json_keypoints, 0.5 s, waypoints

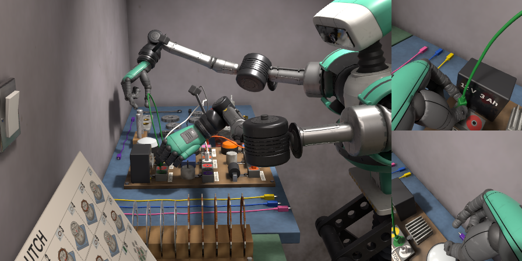R 672 -297 167, -22 37 -90, 87 50 -1, 12, tips 15 28 125, 15 65 125, 6 43 74, -10 40 66, -22 39 60. L 599 -80 66, 52 -41 -75, -64 -77 -2, 1, tips 15 -35 124, 16 -58 126, 7 -44 66, -10 -42 58, -22 -41 53. Base. Camera 495 1373 591, 1 -96 -29, -100 0 -2
{"right": {"points": [699.0, -341.2, 274.9, 658.7, -305.0, 166.7, 686.0, -289.2, 166.4], "thumb": [14.5, 27.9, 125.0], "index": [15.0, 65.4, 125.5], "middle": [6.3, 43.5, 74.2], "ring": [-9.8, 40.0, 65.9], "little": [-21.6, 39.2, 59.9]}, "left": {"points": [537.4, -30.4, 156.5, 592.5, -87.6, 65.9, 605.9, -71.5, 66.3], "thumb": [15.3, -35.3, 124.4], "index": [15.7, -57.9, 126.2], "middle": [6.6, -44.5, 65.7], "ring": [-10.3, -42.2, 58.3], "little": [-21.7, -41.0, 52.7]}, "base": [0.0, 0.0, 0.000]}

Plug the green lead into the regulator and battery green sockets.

{"right": {"points": [698.5, -341.2, 274.4, 658.2, -304.9, 166.2, 685.4, -289.2, 165.9], "thumb": [14.6, 27.9, 125.0], "index": [14.3, 65.8, 125.0], "middle": [6.3, 43.6, 74.4], "ring": [-9.8, 39.9, 65.7], "little": [-21.5, 39.2, 60.0]}, "left": {"points": [535.4, -32.0, 152.0, 590.5, -87.2, 60.2, 603.2, -71.7, 60.7], "thumb": [16.2, -42.4, 122.3], "index": [16.8, -49.8, 123.7], "middle": [6.6, -44.5, 65.8], "ring": [-10.1, -41.9, 57.8], "little": [-21.4, -41.5, 52.2]}, "base": [0.1, 0.0, 0.000]}
